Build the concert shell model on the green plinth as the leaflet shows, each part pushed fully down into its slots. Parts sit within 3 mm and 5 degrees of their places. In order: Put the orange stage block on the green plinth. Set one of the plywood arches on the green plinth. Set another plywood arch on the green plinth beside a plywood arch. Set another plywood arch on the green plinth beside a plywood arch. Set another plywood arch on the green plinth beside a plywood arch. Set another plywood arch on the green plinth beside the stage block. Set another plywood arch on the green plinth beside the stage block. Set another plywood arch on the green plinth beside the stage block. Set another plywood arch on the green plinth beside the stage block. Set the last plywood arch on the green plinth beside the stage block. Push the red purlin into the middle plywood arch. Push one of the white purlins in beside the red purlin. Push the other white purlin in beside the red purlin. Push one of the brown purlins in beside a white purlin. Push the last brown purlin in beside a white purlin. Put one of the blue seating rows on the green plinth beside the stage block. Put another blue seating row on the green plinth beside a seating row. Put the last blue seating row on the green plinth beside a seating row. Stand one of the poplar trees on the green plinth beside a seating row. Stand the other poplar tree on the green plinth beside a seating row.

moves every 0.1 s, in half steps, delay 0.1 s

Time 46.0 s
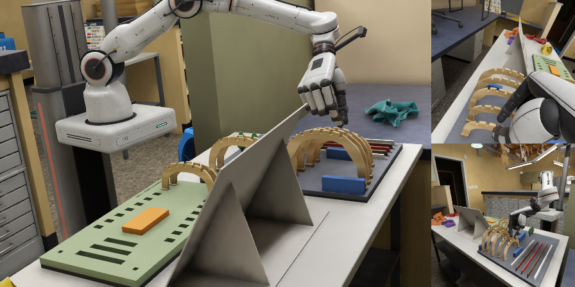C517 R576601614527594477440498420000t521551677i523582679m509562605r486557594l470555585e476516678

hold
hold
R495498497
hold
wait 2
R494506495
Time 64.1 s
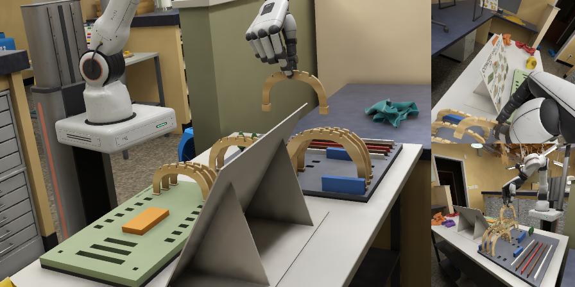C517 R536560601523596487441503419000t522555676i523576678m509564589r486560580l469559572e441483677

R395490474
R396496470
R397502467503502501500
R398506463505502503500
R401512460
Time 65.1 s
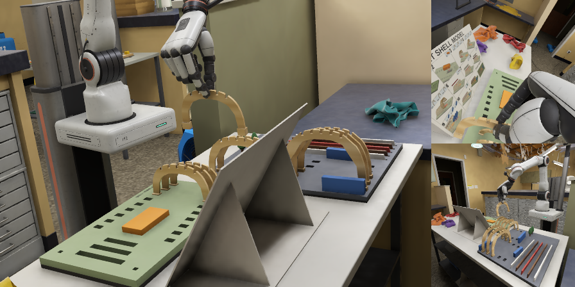C517 R482566580522597494441508420000t521555676i523575678m509564589r486560580l469559572e412473682

R420544445501502502500
R427552447503502501500
R434564451
R444574455501500502500
R458582467501500502500
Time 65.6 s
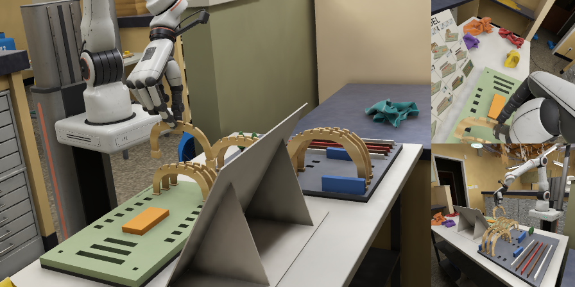C517 R463582566522598497441511420000t521555676i523575678m509564589r486560580l469559572e412474675

R472582477
R486570488498502501500
R494544495498502501500t503518494i503484494r499501499
R498522501
hold
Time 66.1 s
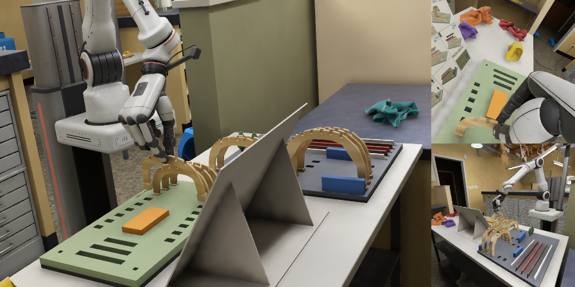C517 R459598562522598498440511420000t522555676i524576678m509564589r485561580l469559572e416477668

R501498502500500500500
hold
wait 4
R501500502
hold
hold
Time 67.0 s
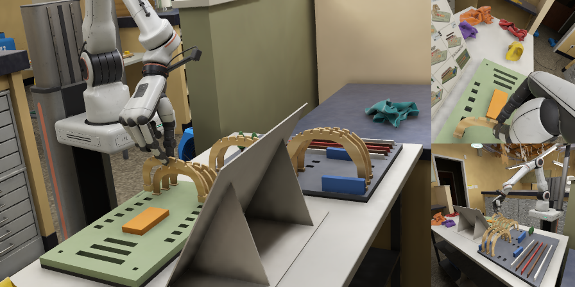C517 R459598562522598498440511421000t522556676i524576678m509564589r485561580l469559572e416477668

hold
R499500503497500503500
R497502503494500506500
R499504503494500506500
R498504501495500504500
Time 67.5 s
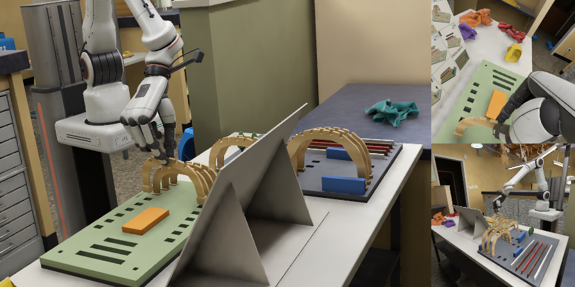C517 R459599563518598494440507420000t522556676i524576678m509564589r485561580l469559572e417477668

R498504501
R499504503
R500504500
R501502496500502500500
R499500496499504498500
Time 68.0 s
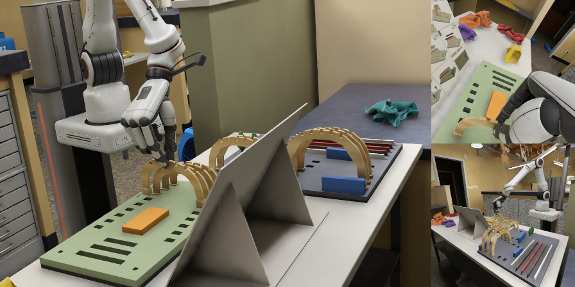C517 R459601562517598493440505420000t522556676i524576678m509564589r485561580l469559572e418477667

R494502502499502496500
R492506507496502495500
R490506507496502493500
R492506507496500493500
R491504505496496495500
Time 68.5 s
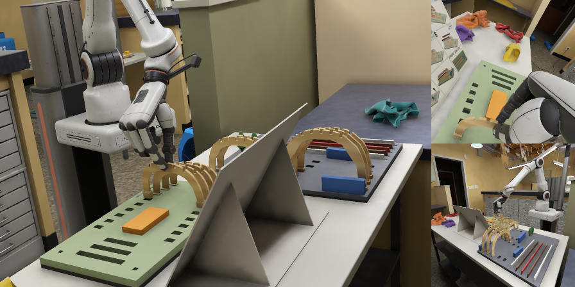C517 R458602563522597491439506421000t522556676i524576678m509564589r485561580l469559572e416477668

R494500500497494499500t504517494
R496500501498496501500
R502502508494500502500
R504502513490502503500
R504502513491502505500
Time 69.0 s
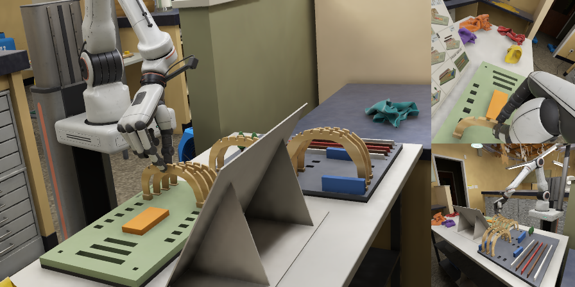C517 R457603564522597486441502420000t522556676i524576678m509564589r485561580l469559572e416476670

R504504511491500505500
R504506511491500505500
R504504511490500503500
R506504511492500502500
R502506508494500502500
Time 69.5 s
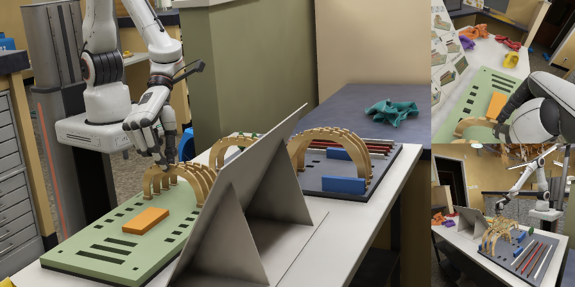C517 R459604566519596479441494420000t522556676i524576678m509564589r485561580l469559572e417476671

R502510506496500501500
R499508503
R498504501
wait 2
Rt502511496i501490496
Rt500503499i500498499
Rt500499500i500501500
Rt500499500i500501500
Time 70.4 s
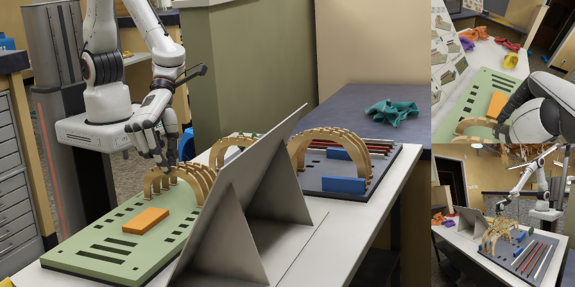C517 R459606567518596477441492420000t522554676i524577678m509564589r485561580l469559572e418477670

Rt500498500i500502500
hold
Rt501499500i500502500
Ri500501500
hold
Rt499500500i499502500m500498506r501498505l500498504
R498494501t499499500m500499505
R498478501i499502500m500498511r501496506l500498508
R506462506501500502500m500500507r500498507l500498506
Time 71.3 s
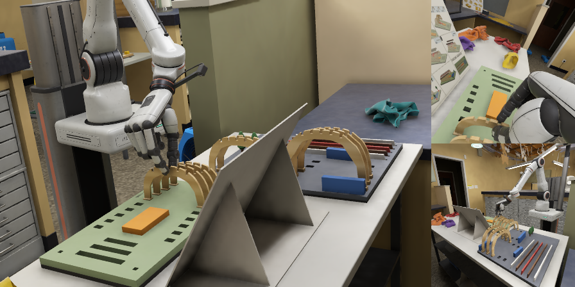C517 R459605567518596477441492420000t522552676i523581678m509563594r486559584l469557576e418476671

R524452522504500505500m499501506r500499506l500500504
R546452540506500506500m499500503r499501505l501500502
R564464557509500508500m500500503r500500503l501500502
R575478566509500508500m500500503r500500503l501499503
R581486571509500510500m500500503r500500502
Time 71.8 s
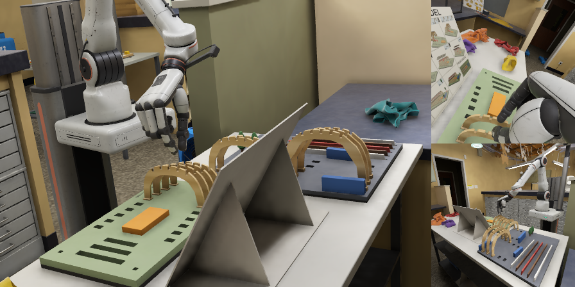C517 R470594577513597481441492420000t522551676i523582678m509562603r486557592l469556583e418475677

R581490571509500510500
R580492569511498507500
R581494571511498507500
R581498571511500507500
R578502570511500507500
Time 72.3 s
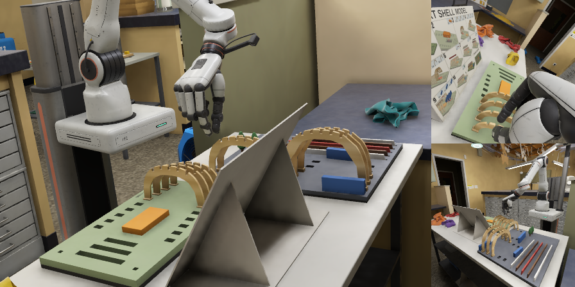C517 R492592596504599487441492420000t522551676i523582678m509562605r486557594l470555584e429478678

R575508566511498507500
R566514557509498508500
R547520542
R524522524505500503500
R507514510
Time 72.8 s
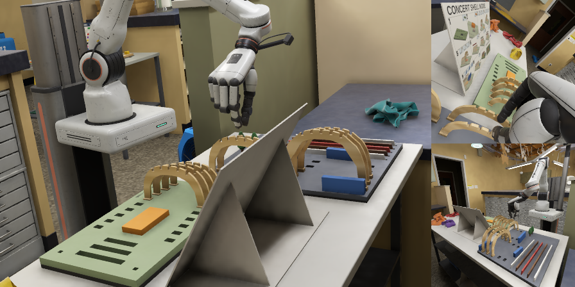C517 R509595611498600493441493419000t522551676i523582678m509562605r486557594l470555584e442483677

hold
hold
hold
hold
hold
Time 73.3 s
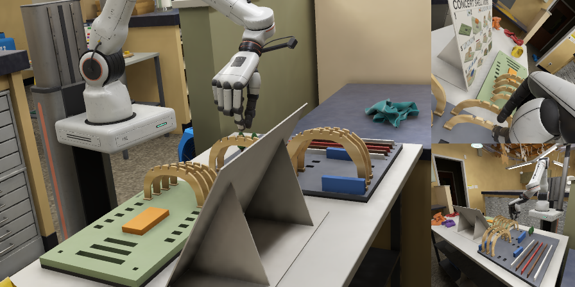C517 R509597612497600494441494419000t522551676i523582678m509562605r486557594l470555584e442484677

R497498499
hold
R497496499
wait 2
R494508495
R491520492
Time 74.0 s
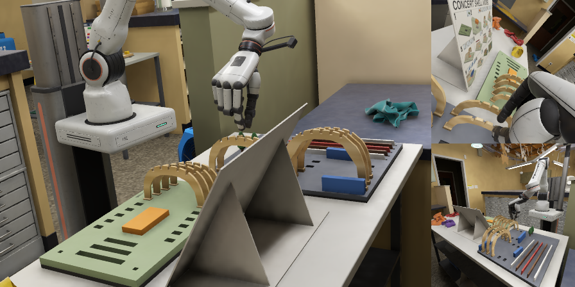C517 R509597611497600494441494419000t522551676i523582678m509562605r486557594l470555584e442484677

R491526492
R494526495
R496522499
R496516501
R496508501
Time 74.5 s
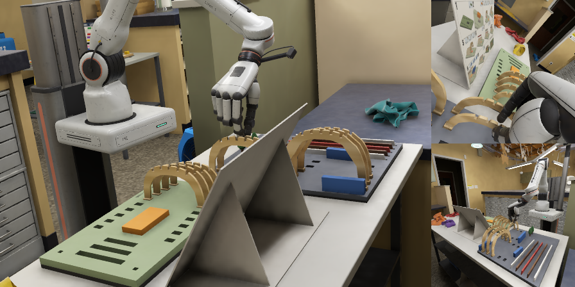C517 R508604610497600494441494419000t522551676i523582678m509562605r486557594l470555584e445485676

hold
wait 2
Rt499503501i500496501
hold
Rt500504500i501494500
Rt500506500i501494500
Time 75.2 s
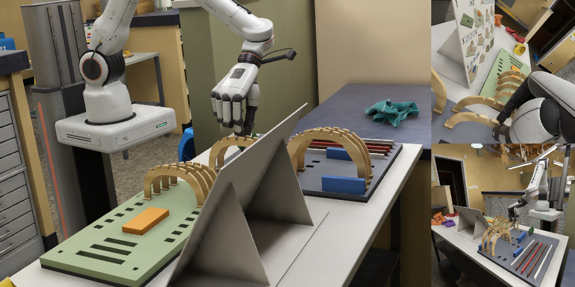C517 R508604610497600494441494419000t521553677i523579679m509562605r486557594l470555584e445485676

Rt501504498i501494498
Rt501511496i502488495m500500497r500500497l501501498
R497492499t502518493i503482492m500499495r500500496l501501496
R497480499t502520493i503481493r500500496
R497458499501500497500m500500495r500500496l501501496
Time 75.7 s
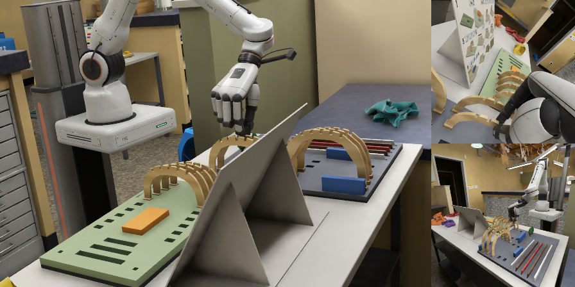C517 R508603610497600494441494419000t521555676i523576678m509562602r486557591l470556581e444485676

R497434499504500499500m500500496r500500496l501501497
R495414497m500500496r500500496l501501497
R491402492504500501500m500500496r500501496l500501497
R484398484504500501500m500500496r500501496l500500497
R475396474504500501500m500500496r499501496l500501497
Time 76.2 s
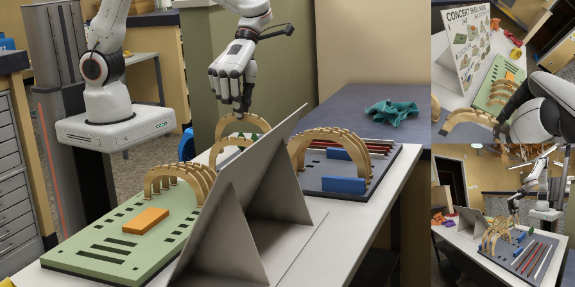C517 R507582609498600497442497419000t521555676i523576678m509562595r486558585l470558576e434480678

R460414460506500500500m500500496r499501497l500501497
R444442442
R434472429504500501500m500502498r500502498
R428494424504500501500
R425508421503500501500
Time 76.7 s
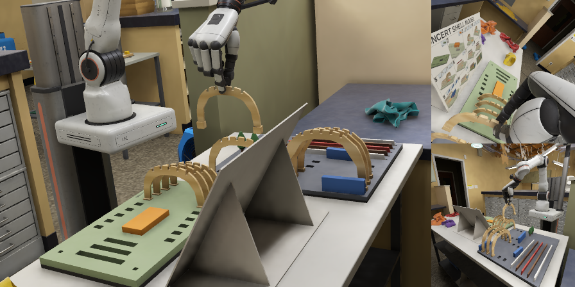C517 R494566595498600502442501419000t521555676i523575678m509563590r486559580l469559573e425477677

R425512421503500501500m500501499r499502499
R425514423502502499500
R425514423502502499500
R425514423503500501500
R425518421
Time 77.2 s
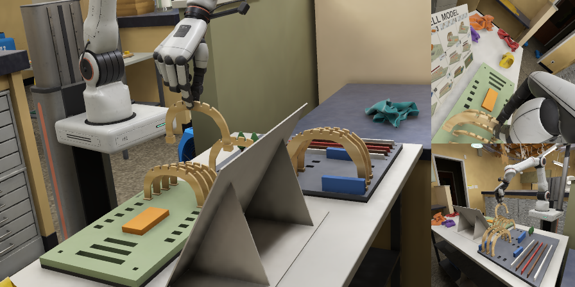C517 R473570573498600507442505419000t521555676i523575678m509565589r485561580l469559573e421477670

R431532427500500500500
R438552436502500499500
R453572452
R470586470501502502500
R483582485501502502500
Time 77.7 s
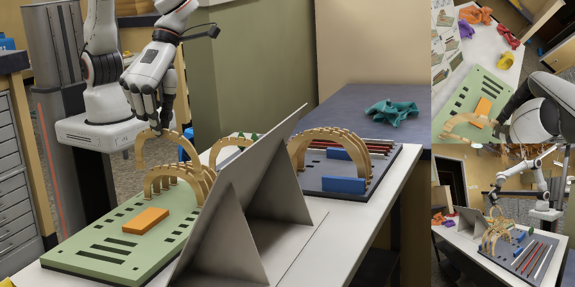C517 R457584556498599511442508419000t521555676i523575678m509565589r485561580l469559573e422481659

R492564494500500500500
R498538501
hold
hold
R501498502
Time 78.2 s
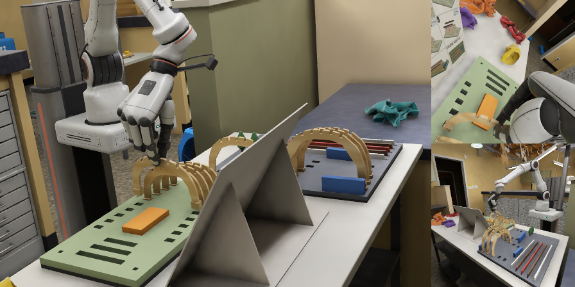C517 R455596554498599512441508419000t521555676i523575678m509565589r485561580l469559573e424483656

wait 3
R499498503
hold
R499498503
hold
hold
R498500501498500501500
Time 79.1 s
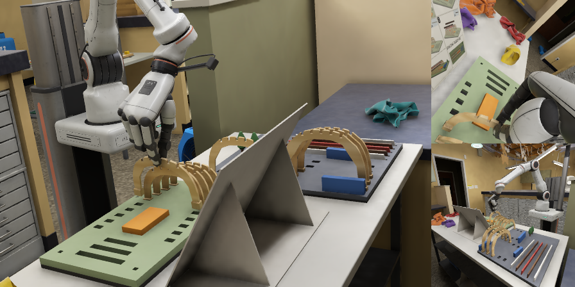C517 R455596555498599512441508419000t521555676i523575678m509565589r485561580l469559573e424483656

R496504501495500504500
R496506501
R498506501
R498504501
R496502501
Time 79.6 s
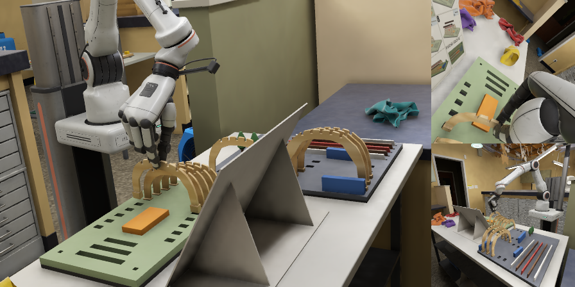C517 R455598554496599510441505419000t521555676i523575678m509565589r485561580l469559573e424483656

R497502499
R499500496498502501500
R499500498497504499500
R495502504497502497500
R492506507496502495500
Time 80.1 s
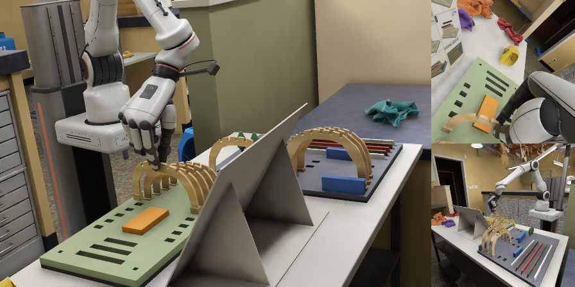C517 R455599554497600508440505420000t521555676i523575678m509565589r485561580l469559573e424484655

R492506507496502493500
R490504507498500492500t504519493i503483493
R490502507498498494500
R494500502497496497500
R498500501497496499500
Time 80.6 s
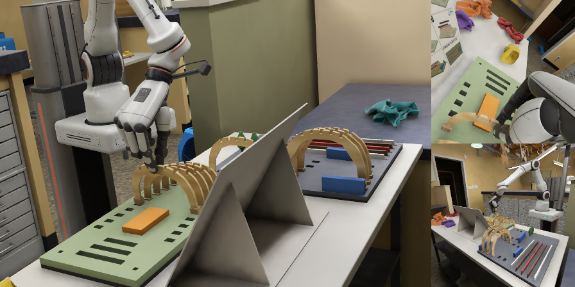C517 R453600555502600505441506419000t521556676i523576678m509565589r485561580l469559573e422482658

R500502506495498504500
R502502512493500504500
R504502513490500503500
R504502511490500503500
R504502513493500504500
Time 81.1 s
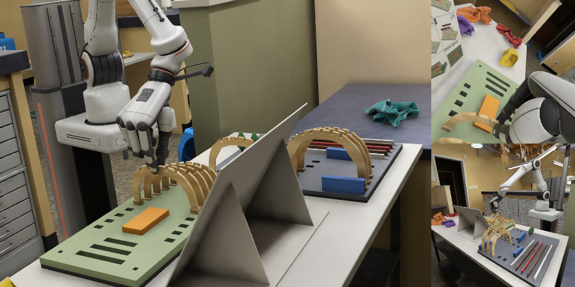C517 R454601556500600499442499419000t521556676i523576678m509565589r485561580l469559573e422481660

R504502513493502504500
R504502511493502504500
R504506511493500504500
R503508510494500502500
R499508504
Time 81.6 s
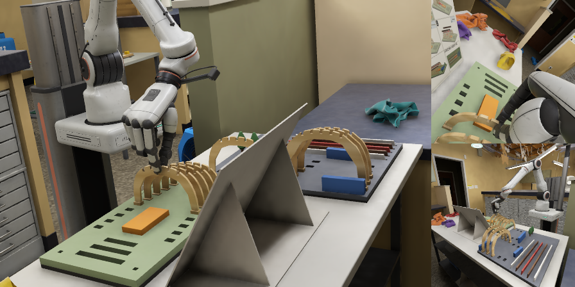C517 R455603559496600492442492419000t521556676i523576678m509565589r485561580l469559573e424481661

R499506503
R498504501500500500500
hold
hold
R498498501
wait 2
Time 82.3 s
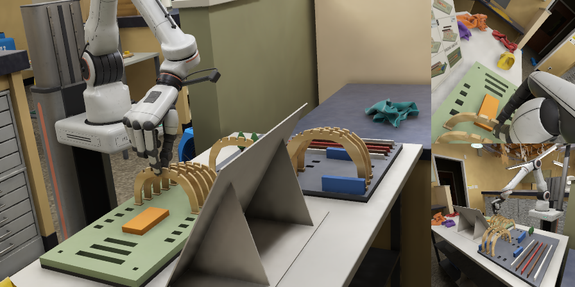C517 R455603559496600492442491419000t521556676i523576678m509565589r485561580l469559573e424481661

hold
Rt503516495i503485494
R499500503t501506498i501494498
R499502503t500499500i499500500
R499502503t500499500i499501500
Rt500499500i500502500
Rt500498500i500502500r501500500l499500500
Rt500497500i500503500
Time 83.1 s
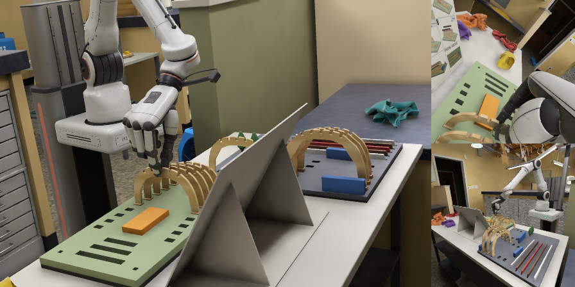C517 R455604559496600492442491419000t521553676i523578678m509565589r486561580l469559572e424481661

hold
Ri499503500m500499502r500499501l501499501
Rt500501500m500497505r499499502l501500502
Rt500501500m500496508r499497509l502497505
Ri500501500m500500507r500497507l501498507
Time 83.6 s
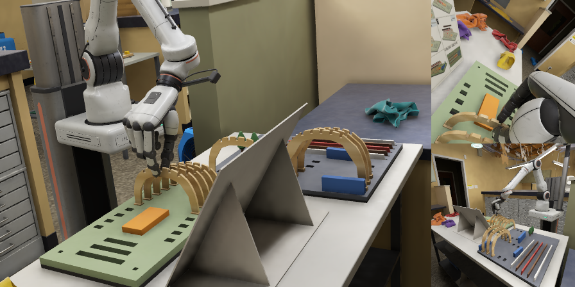C517 R455604559496600492442491419000t521551676i522582678m509561594r486559583l469558575e424481661

Rm500500506r500496506l501499504
R499484503t500499500r500498504l500500502
R501468502m500500503r500500503l500500502
R512454513499500498500m500500503r500500503
R528452529499500496500m500500503r500501502l501500502
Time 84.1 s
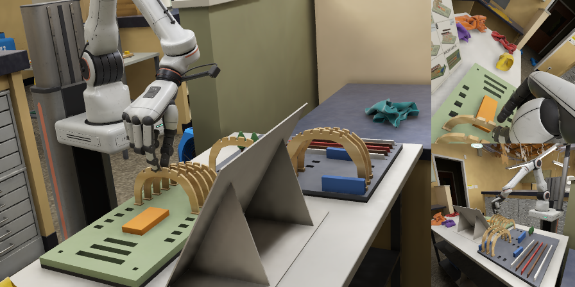C517 R456598560497600492442492419000t521551676i523582678m509562602r486556591l469556581e422479664

R547458548499500496500m500500503r500501502l501500502
R563472562498500494500m500500503r500501502l501500502
R572482568498500492500l500500502
R574486569498500492500l500499502
R574490569500500492500
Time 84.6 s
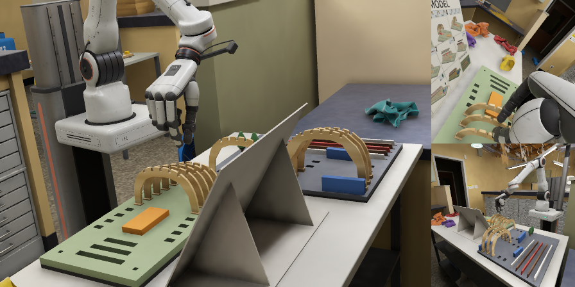C517 R474590576502599488441492420000t521551676i523582678m509561605r486557594l469556584e423477673

R575494571500498492500
R575498571500498492500
R572500570500500494500
R572506568500500492500
R568512563500500492500
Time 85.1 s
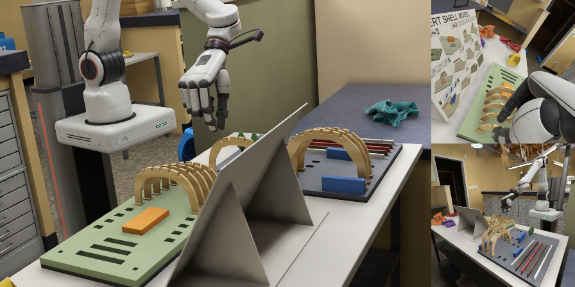C517 R495590595509599486441494420000t521551676i523582678m509561606r486557594l469555585e428477678

R548518546502500493500
R527524527503498495500
R511518513
hold
hold
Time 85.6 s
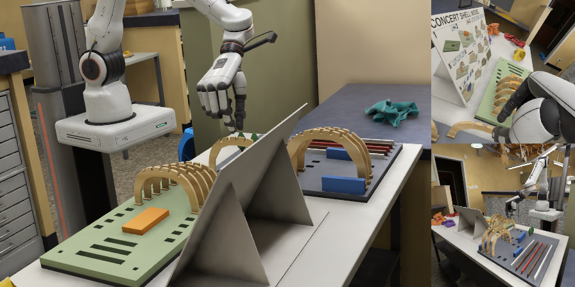C517 R503594602512598486441496420000t521551676i523582678m509561606r486557594l469555585e432479678

hold
hold
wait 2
R497500499
hold
R497498499
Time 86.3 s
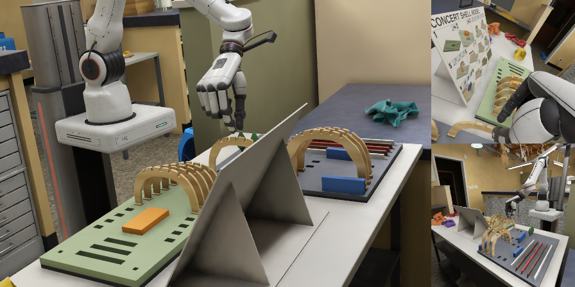C517 R503594601512598486441496419000t521551676i523582678m509561606r486557594l469555585e432479678

hold
hold
R498510501
R498520501499500498500
R496526501
R496526499
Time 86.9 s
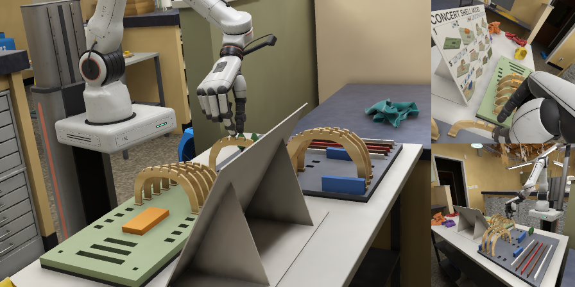C517 R503598602513598486441496419000t521551676i523582678m509561606r486557594l469555585e433479677

R497522499
R498514501
hold
R498500501
hold
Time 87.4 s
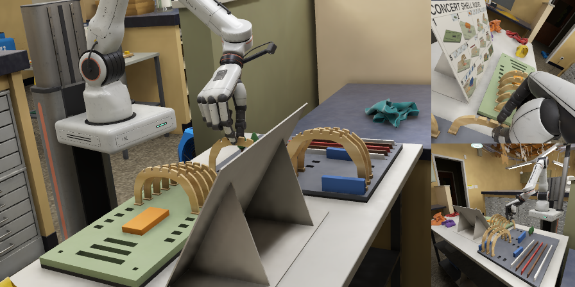C517 R503602601513598486441496419000t521551676i523582678m509561606r486557594l469555585e435480677

hold
Rt500502500i500497500
Rt500505500i500495500
Ri500494500
Rt500504500i501494500
Ri501496499
Rt501509497i502490496m500500497r500501497l501501497
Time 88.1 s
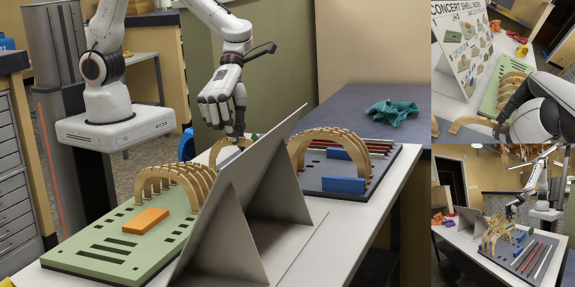C517 R503602601513598486441496419000t521554677i523577679m509561606r486557594l469555585e435480677

R498498501t502517494i503484493m500499495r500500496l501501496
R498488501t502519493i503482493r500500496
R498472501500502500500i503482493m500500495r500500496l501501496
R497452497m500500495r500500496
R494434494504500501500i503481493m500500495r500500496l501501497
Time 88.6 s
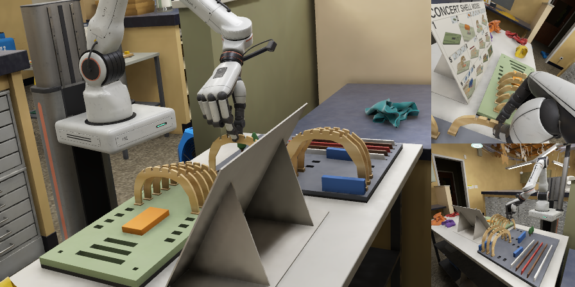C517 R503598601513598486440496420000t521556676i524576678m509561599r486557588l470557579e432479678

R483418485506500500500m500500496r500501496l500501497
R474410470506500500500m500500496r500501496l500501497
R462418458506500500500m500500496r500501496l500501497
R452430446506500500500
R442444436506500500500m500501497r499501497l500501497
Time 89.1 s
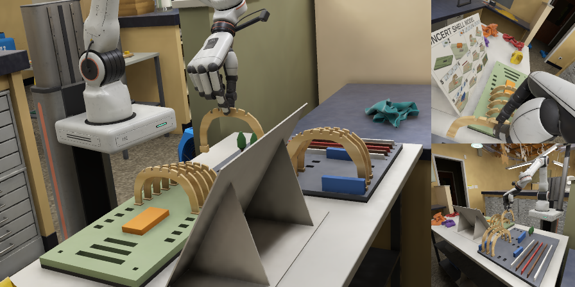C517 R496576594513599491440501420000t521556676i524576678m509561592r486558582l470559574e421475680

R439454431506500498500
R435464428506500498500m500502498r499502498
R432472425506500500500
R430480425504500501500
R430488425504502501500
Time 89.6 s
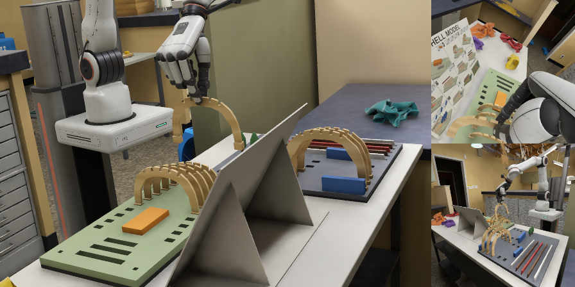C517 R478566575514599499441507420000t521556676i524576678m509563589r486560580l469559572e416475677

R430496425504502501500
R430506423504500499500
R434518429504500499500
R437534432503502501500
R445556440503502501500
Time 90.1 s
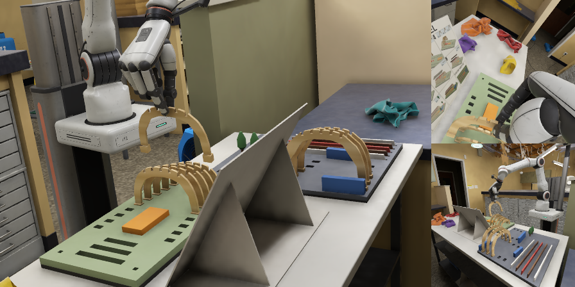C517 R460568554514599505441513421000t521556676i524576678m509563589r486560580l469559572e416477666

R456574453504502499500
R469584468504500499500
R481582481503500501500t503518494m500501500r500502499
R491566492501502502500
R498546501500502500500
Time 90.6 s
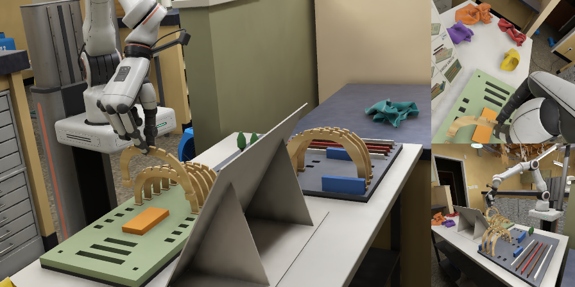C517 R450588544514598511440517422000t521556676i524576678m509564589r486561579l469559572e418483654

R499522504
hold
hold
R501498502
hold
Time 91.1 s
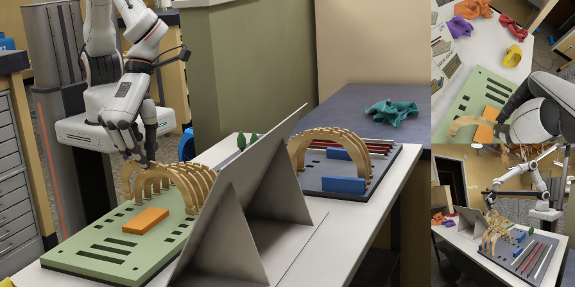C517 R450593544514598510440517422000t521556676i524576678m509564589r486561579l469559572e418483653

R501500504
hold
R501498502
hold
hold
